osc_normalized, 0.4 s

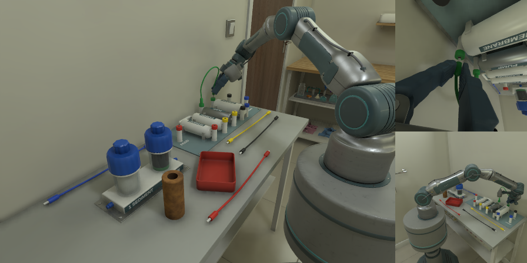R 773 -66 110, 20 57 -80, -91 42 7, 12. Base. Camera -206 664 508, 75 -48 -46, -54 -84 0

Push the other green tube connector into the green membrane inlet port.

[0.000, 0.003, -0.065, 0.000, 0.000, 0.000, 0.99, 0.000, 0.000, 0.000]
